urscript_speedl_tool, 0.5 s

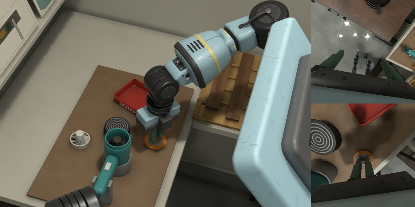R 73 1117 923, -1 100 0, 83 1 55, 11. L -70 855 383, 0 100 0, 4 0 100, 110. Base. Camera 1151, 5 73 68, 100 -7 0

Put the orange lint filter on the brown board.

speedl(in_tool([0.000, 0.000, 0.000, 0.00, 0.00, 0.00]), a=5) # right
rq_move(185) # right
speedl(in_tool([0.000, 0.000, 0.000, 0.00, 0.00, 0.00]), a=5) # left
rq_move(0) # left
set_base([0.000, 0.000, 0.000])
